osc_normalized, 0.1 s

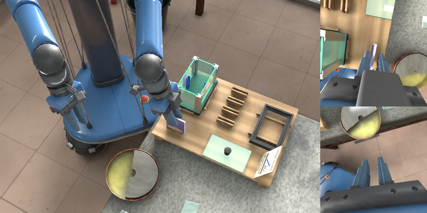R 517 -140 180, 37 6 -93, 60 -77 19, 22. L 563 141 124, 25 24 -94, 69 -72 0, 20. Base. Camera 1075 -43 1091, -50 14 -85, 31 95 -3

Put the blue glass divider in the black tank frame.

[0.000, 0.000, 0.000, 0.000, 0.000, 0.000, 0.53, 0.000, 0.000, 0.000, 0.000, 0.000, 0.000, 1.00, 0.000, 0.000, 0.000]
